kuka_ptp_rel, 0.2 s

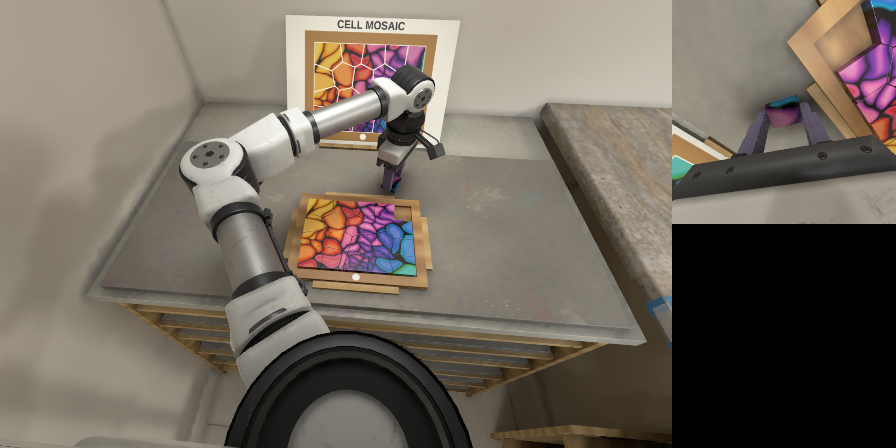R joints -39 89 87 95 91 93 62, 772 -80 40, 0 0 -100, -88 47 0, 44. Torso joints 627. Base. Head 5 53. Camera 244 7 550, 60 5 -80, 9 -100 0

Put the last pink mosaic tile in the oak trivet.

PTP_REL {A1 -0.07, A2 0.61, A3 -0.59, A4 0.20, A5 -0.67, A6 0.51, A7 -0.41}
GRIP(38.6)
